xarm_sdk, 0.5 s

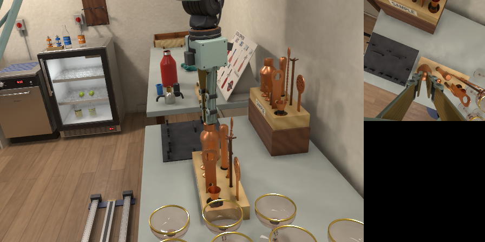R 812 17 195, 0 0 -100, -45 -89 0, 14. Camera 123 -583 613, 62 66 -43, 69 -71 -8
arm.set_servo_cartesian([811.7, 17.3, 195.4, 179.9, -0.1, -26.8])
arm.set_gripper_position(66)

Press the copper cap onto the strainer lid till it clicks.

arm.set_servo_cartesian([807.2, 5.9, 223.1, 179.8, -0.1, -19.9])
arm.set_gripper_position(79)
